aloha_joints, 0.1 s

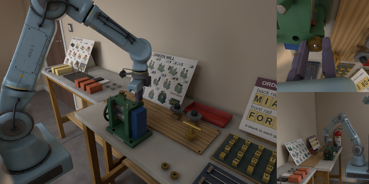R joints 15 22 -13 106 -10 62 20, 481 -195 1031, 0 1 -100, 93 38 0, 23. Torso joints 518. Base. Camera 0 -670 1369, 64 64 -42, 71 -71 -1
[0.259, 0.389, -0.233, 1.853, -0.167, 1.074, 0.344, 0.32, 0.518, 0.000, 0.000, 0.000]

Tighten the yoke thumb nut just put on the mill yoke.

[0.182, 0.414, -0.354, 1.834, -0.104, 1.084, 0.758, 0.19, 0.518, 0.000, 0.000, 0.000]
